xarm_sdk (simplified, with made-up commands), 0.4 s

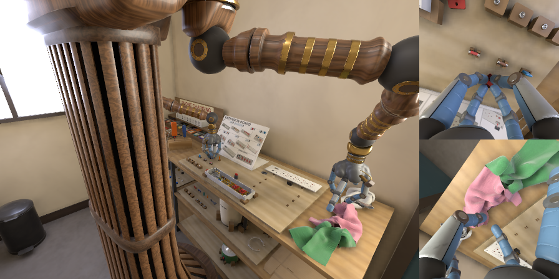R 502 -648 132, 0 0 -100, 22 97 0, 23, tips 0 -21 179, 146 0 158, 0 21 179, -142 0 161. L 600 153 41, 0 0 -100, -82 57 0, 15, tips 0 17 179, 17 0 179, 0 -18 179, -17 0 179. Camera -393 -626 677, 72 58 -37, 63 -78 0
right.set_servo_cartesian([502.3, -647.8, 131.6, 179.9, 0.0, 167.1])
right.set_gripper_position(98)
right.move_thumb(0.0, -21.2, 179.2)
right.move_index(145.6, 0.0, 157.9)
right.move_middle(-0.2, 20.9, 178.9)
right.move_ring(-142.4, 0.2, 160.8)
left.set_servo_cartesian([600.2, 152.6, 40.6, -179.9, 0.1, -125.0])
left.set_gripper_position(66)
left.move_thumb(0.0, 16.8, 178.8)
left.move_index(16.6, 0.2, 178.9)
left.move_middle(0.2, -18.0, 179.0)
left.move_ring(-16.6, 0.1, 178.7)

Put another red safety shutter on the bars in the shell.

right.set_servo_cartesian([502.4, -647.8, 131.5, 179.9, 0.0, 167.1])
right.move_thumb(0.0, -21.5, 179.2)
right.move_index(144.8, 0.0, 158.2)
right.move_middle(-0.2, 20.6, 178.7)
right.move_ring(-146.8, 0.2, 156.5)
left.set_servo_cartesian([600.1, 152.3, 58.9, -180.0, 0.0, -125.0])
left.set_gripper_position(0)
left.move_thumb(0.0, 12.8, 177.0)
left.move_index(10.3, 0.0, 175.5)
left.move_middle(0.1, -10.9, 175.1)
left.move_ring(-10.2, 0.0, 175.3)
